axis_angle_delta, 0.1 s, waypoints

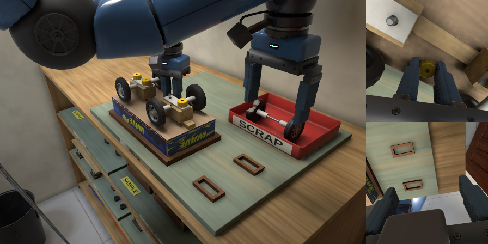R 564 -346 1016, 0 0 -100, 4 -100 0, 94. L 568 -2 897, 0 1 -100, -39 92 0, 25. Base. Camera 190 -615 1248, 48 71 -52, 82 -57 -3

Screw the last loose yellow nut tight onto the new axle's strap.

right position: 0.0 0.0 0.0; rotation: 0.98 -0.21 0.05 0.3
left position: 0.0 0.0 -0.1; gripper: 1.9
base: -0.1 0.0 0.0
